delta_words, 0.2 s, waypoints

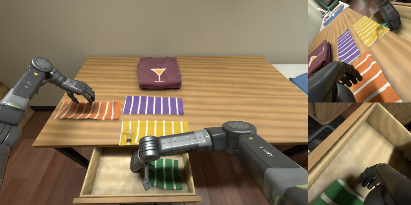R -36 652 148, 39 92 0, -92 39 0, 53, tips 15 12 125, 21 80 126, 4 81 126, -12 81 122, -27 83 110. L -364 495 430, 0 100 0, -100 0 0, 53, tips 15 -13 125, 21 -81 125, 4 -81 125, -12 -81 122, -28 -83 109. Base. Head 0 46. Camera 1376, 0 76 65, 100 0 0

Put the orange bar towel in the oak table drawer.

R left 10 up 50 tipaway 0 open 1t500500500i500500500m500500500r500500500l500500500 L down 12 away 2 tipaway 0 close 1t500500500i500500500m500500500r500500500l500500500 B499500500 E499500
